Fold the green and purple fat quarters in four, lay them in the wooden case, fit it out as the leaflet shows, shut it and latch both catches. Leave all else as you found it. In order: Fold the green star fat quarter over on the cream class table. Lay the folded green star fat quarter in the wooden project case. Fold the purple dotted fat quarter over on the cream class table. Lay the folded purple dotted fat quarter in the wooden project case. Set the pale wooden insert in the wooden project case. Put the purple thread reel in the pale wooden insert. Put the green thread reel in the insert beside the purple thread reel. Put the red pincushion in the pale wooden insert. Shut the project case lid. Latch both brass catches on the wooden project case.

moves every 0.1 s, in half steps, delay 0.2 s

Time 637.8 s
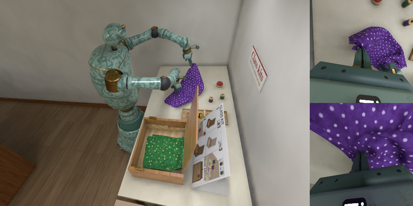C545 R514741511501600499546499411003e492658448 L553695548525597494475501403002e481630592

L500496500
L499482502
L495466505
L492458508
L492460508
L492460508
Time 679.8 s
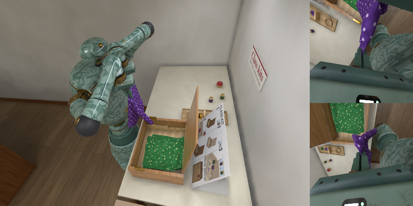C545 R441644398514599500401514498003e405613331 L440643430514599500401514498003e472589486

L500500503 B490466452
B492471459
B494477468
B495484477
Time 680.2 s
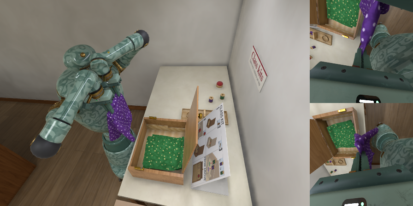C545 R420644376514599498402514513003e376613317 L424643408514599498402514513003e465589460

B497491487
hold
hold
hold
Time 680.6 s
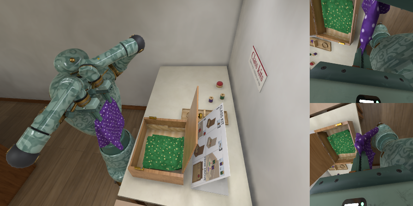C545 R411643369514599497403514519003e367613313 L417643401514599497403514519003e462589452

hold
hold
hold
hold
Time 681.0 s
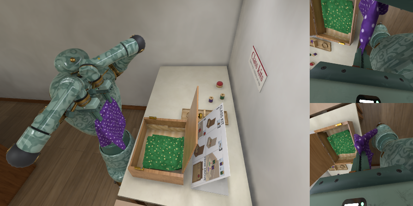C545 R411643369514599497403514519003e367613313 L417643401513599497403514519003e462589452

R508536499 L507536500
R516572499500502503500 L516572499500502503500
R522586497 L524586498
R528582496500504503500 L530582497500502503500
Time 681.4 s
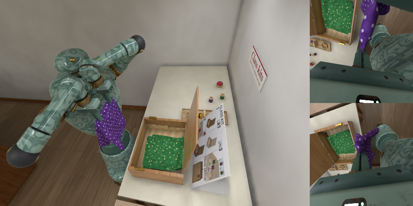C545 R412649369513599497403514519003e369618312 L418648401513599497403514519003e466594451

R535568494 L535568496500502500500e536560495
R546558492500502497500 L546558492500502497500
R562546487500502493500 L564546488499502494500
R574534485499500492500 L576534485498500493500
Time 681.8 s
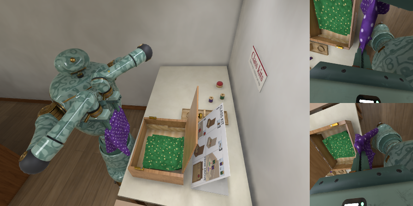C545 R418663368511599497403511520003e372625312 L424663401512599498403512520003e472603450

R585524483498500489500 L585526483497500490500
R592522481497502488500 L590524483497500488500e526540525
R594528481496502485500 L593528479495500486500
R592534481496500485500 L590534480495500486500
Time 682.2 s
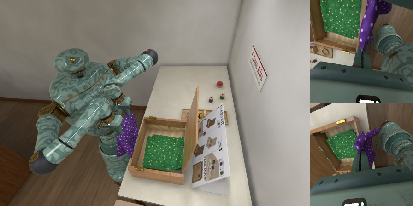C545 R432672365516599497403516520003e377630313 L439672398516599497403516520003e478613453

R589542481498500486500 L589542481498502486500
R587546480498500486500 L586548482498502486500
R584552481497500488500 L583554482497500488500
R580554483497502488500 L580554483496500489500
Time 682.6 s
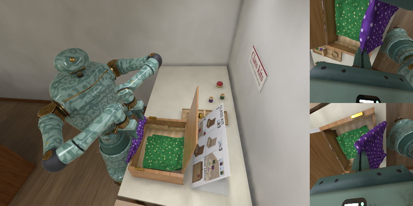C545 R454681361525597495406526520003e386637318 L461681393526597495406526521003e483625458

R578556483497502488500 L578558483496500489500e510566510
R574558485498500486500 L572560484497500488500
R568562486498500489500 L566562485497500488500
R564564485498500489500 L561562485496500489500
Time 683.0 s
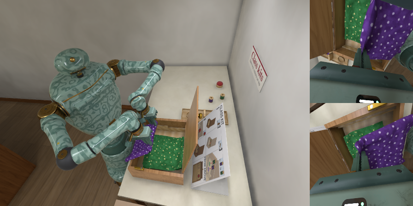C545 R469692358531595493407532520003e391644322 L476692390532595494407532520003e485635460

R558562486497500490500 L557562487496500492500
R551560488497500490500 L551562488496500492500
R547560490499502492500 L546560489
R542558491 L540556490496502495500
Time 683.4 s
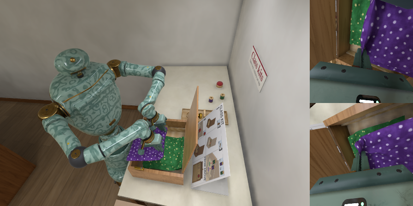C545 R484707354538592492410539519003e397655329 L491707387538592493410539519003e485649461

R536554492 L534554491
R530552493500500497500 L532552491
R528550493 L526550492498500499500
R525550494 L523550492
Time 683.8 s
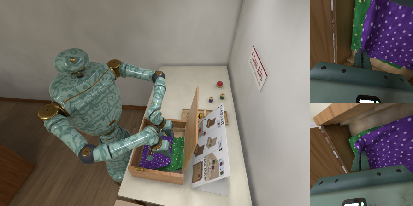C545 R491719353540591492411541519003e400661335 L498718385541591491411542519003e484656461

R524550495 L523550492
R524546495 L523546492
R515530496 L514528495
hold
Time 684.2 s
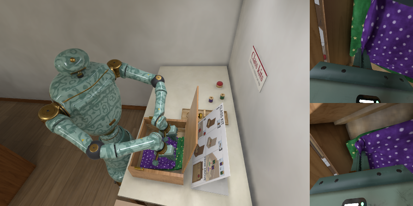C545 R497731352541591492411541519003e405668346 L505731384541591491411542519003e481664458

hold
R500498500
hold
hold
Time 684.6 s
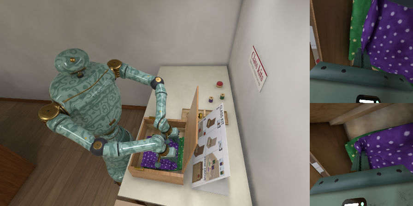C545 R499734351541591491411542519003e406668347 L506734384541591491411542519003e481664458

hold
R502498501
R503498500 L501498498
hold
R500498500
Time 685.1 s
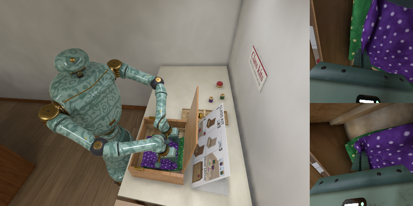C545 R499734351541591491411542519003e406668348 L506733383541591491411542519003e481664458

hold
R500498500
hold
R500498500500500500523 L500498500500500500523
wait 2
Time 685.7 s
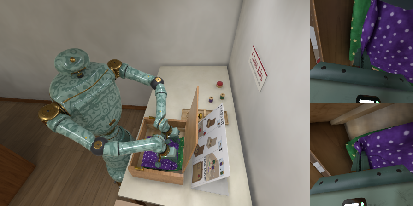C545 R499733351541591491411542519009e406668348 L506733383541591491411542519006e481664458

L497500500
R492482501 L490482503
R478450506 L476452505
R464424508 L464426508
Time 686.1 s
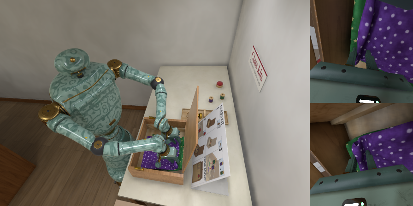C545 R499733351541591491411542519026e406667347 L506733383541591491411542519026e481664458

R456418509500500503500 L456418512502498501500
R451418509501500506508 L452418514502498507508
R447416508503498510500 L451418516503500510500
R442418507503498512507 L447420518504500511507
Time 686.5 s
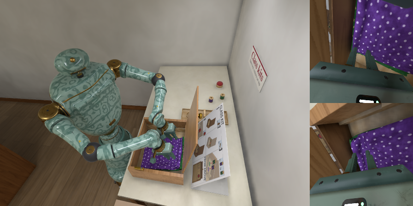C545 R492718353540591491411541519029e400660334 L498718385541591491411542519028e484655461

R438418506504500515500 L442420521505500514500
R436424499504498515508 L447424528504500515508
R437430491502496514500 L460434533501498516500
R441442476502494514500 L481448543499496514500
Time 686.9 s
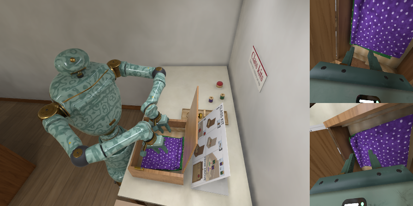C545 R481703354534594493408535520041e396651327 L488704388534594492408535519041e486647463

R447456461502492511500 L502464551499494514500
R450468443500488510500 L525480561496494515500
R453480430501486508500 L545494571492492514500
R454488421500484507503 L557502577490492513503
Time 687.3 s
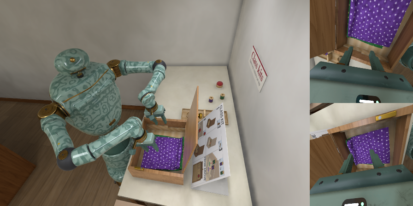C545 R468691347526596495405526515049e387641318 L485692398524597492405525517049e488640475

R458490416498484506500 L563506579490490510500
R458492416498484506500 L561508578490490510500
R456492415499484504500 L563508579492490511500
R456492415499484504500 L564508578492492511500
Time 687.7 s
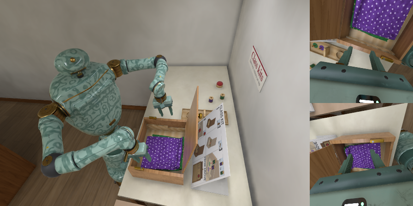C545 R458688330521598497402522504052e375639312 L497693414516598486402517509052e487643496

R459492415499484504500 L564508578490492510500
R459492417498484506500 L563508577490490510503
R456492415498484506503 L563508579489490512500
R456492415499484504500 L563506579490492510500
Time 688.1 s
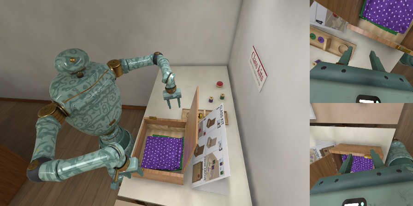C545 R450687312518598500402518492052e366637308 L510694431509598480400509502052e482646512

R458492416499484504500 L564506578490490510500
R468496436499488504500 L549504559492492507500
R482496467 L526504532
hold
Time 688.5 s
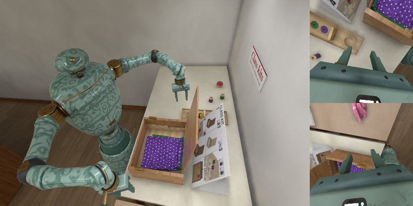C545 R441685295515599502403515481055e361635307 L523696447502596473400501495055e478646520

L498498499500500500500
R500500500
hold
L499500502 B500503498
B501511491
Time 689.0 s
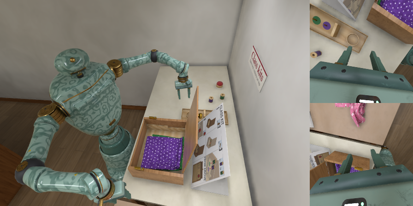C545 R440685292514599501403514480055e361635307 L525696449502596472400500494055e478646520

L500500503 B503523482
B505535473
B507545466
B508552461
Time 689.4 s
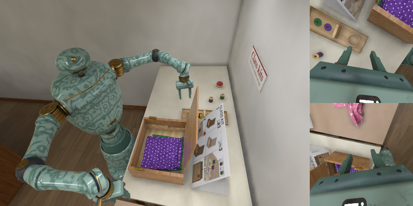C545 R438685294514599501402514483055e361635314 L529696448501596472400500498055e488646521

B508555458
B508557456
B508554459
B507550463
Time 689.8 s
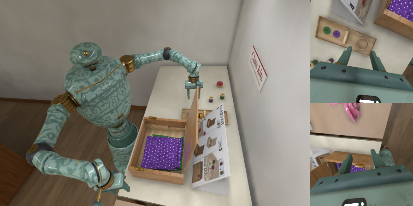C545 R437685301514599499401514493055e361635326 L543696445498596472400500508055e506646522

B506542468
B505532475
B503520485
hold
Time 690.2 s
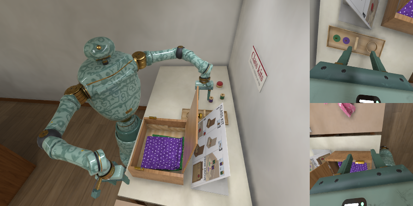C545 R436685309514599498401514504055e363635342 L557697441495596473402500519055e529646521

hold
hold
hold
hold
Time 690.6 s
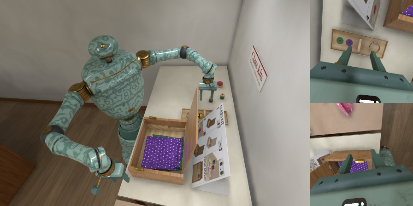C545 R435685311514599498401514507055e364635346 L560696439494596473402500521055e534646520

hold
hold
E504500
E523500
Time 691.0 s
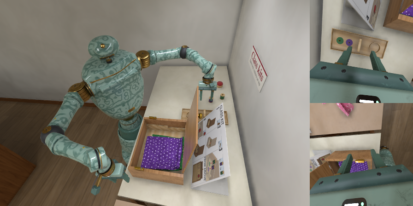C545 R436685311514599498401514507055e364635346 L560696439494596473402500521055e534646520

E554500
E588500
E610500
E614500
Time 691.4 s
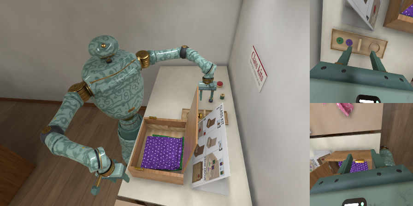C545 R436685311514599498401514507055e364635346 L560696439494596473402500521055e534646520

E598500
E566500
hold
hold
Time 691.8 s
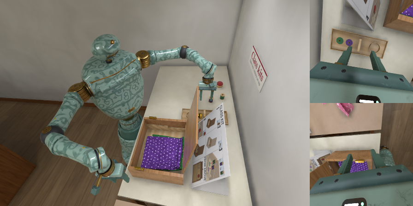C545 R436685311514599498401514507055e364635346 L560696439494596473402500521055e534646520

hold
hold
hold
hold
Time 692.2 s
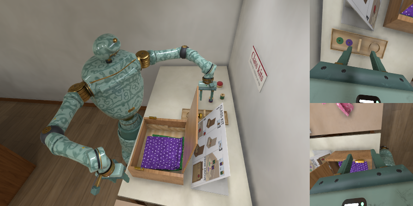C545 R435685311514599498401514507055e364635346 L560696439494596473402500521055e534646520

L500532500
L500566500
L500584500
L500582500
L500582500
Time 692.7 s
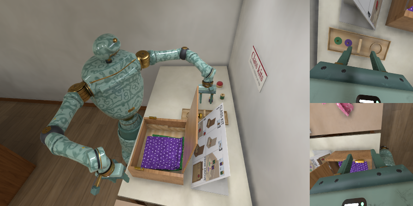C545 R435685311514599498401514507055e364635346 L560705439494596473402500521055e534649520

L501574502
L500546500
L499516503
hold
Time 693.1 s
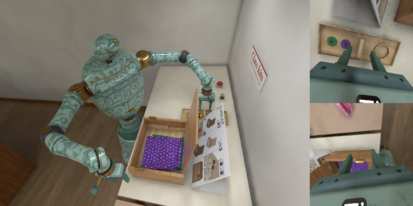C545 R436685311514599498401514507055e364635346 L560722439494596473402500522055e534655518

hold
L500498500
hold
hold
L503498501
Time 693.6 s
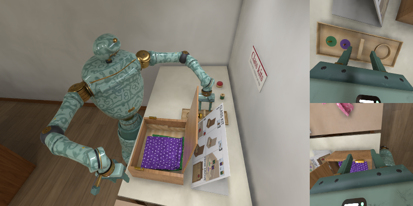C545 R436685311514599498401514507055e364635346 L560723439494596473402500521055e533655518

hold
hold
hold
L499520498
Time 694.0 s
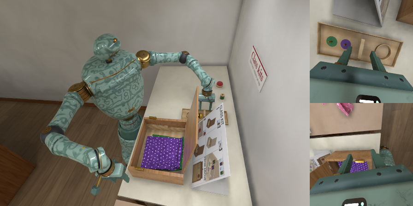C545 R436685311514599498401514507055e364635346 L561723439494596473402500522055e533656518

L499540498
L500548496
L498540492
L498538492
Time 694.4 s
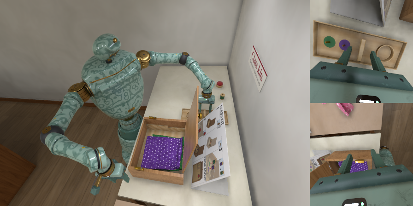C545 R436685311514599498401514507055e364635346 L561729438494596473402500521055e533658516

L498532492
L497520495
hold
hold
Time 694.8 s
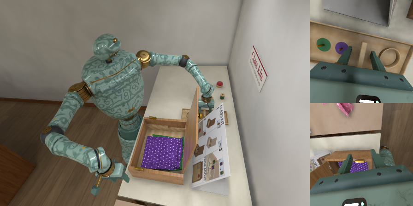C545 R436685311514599498401514507055e364635346 L560736436494596473402500522055e533662513

L499498503500500500460
L501498502500500500460
L500500500500500500460
hold
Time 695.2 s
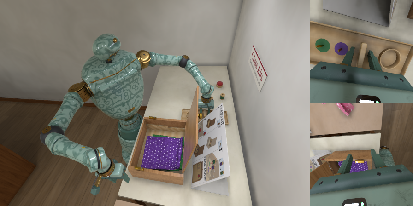C545 R435685311514599498401514507055e364635346 L560736437494596473402500522025e533662513

hold
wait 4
L498462501
L497424502
L485402502500492500500
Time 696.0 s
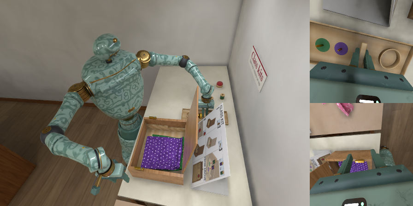C545 R436685311514599498401514507055e364635346 L560736437494596473402500522013e533661514

L469402503500486500500e503456531
L457402503500480500500e501454532
L445408503500474500500
L433414501501468502500
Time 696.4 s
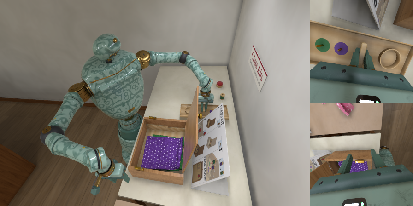C545 R436685311514599498401514507055e364635346 L557719437496596473401501516013e534654518

L421420497499464503500
L413434488499462503500
L409448478500462500500
L405466467500462500500
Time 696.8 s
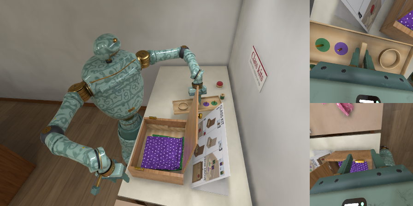C545 R436685311514599498401514507055e364635346 L542700437503596473400500490013e533646523

L399478456499462503500
L397488450499462503500
L395496447500462500500
L395498447500462500500
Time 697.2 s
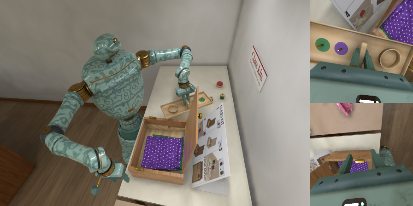C545 R436685311514599498401514507055e364635346 L522694429511596474407500462013e536645510

L398498448499464503500
L405498443499464503500
L418500438500464500500
L438502430500462500500
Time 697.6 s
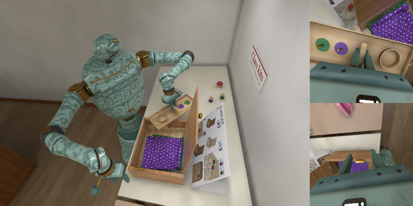C545 R436685311514599498401514507055e364635346 L500694418517596478421500438013e534641483

L459504422498462501500
L482506413498462501500
L500508404498462501500
L510508398498462501500
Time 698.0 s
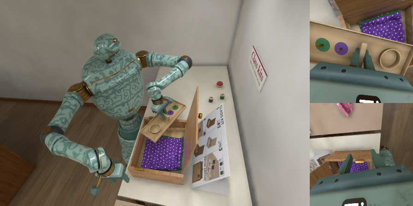C545 R435685311514599498401514507055e364635346 L490695404522596484439501421013e527637465

L515510395498462501500
L515510395496462500500
L515510402496466500500
L512504439497478499500
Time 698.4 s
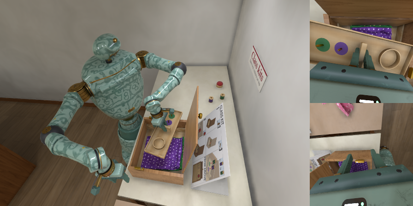C545 R435685311514599497401514507055e364635346 L491697380526596492467501406013e512637444

hold
L504498500
hold
L501500502
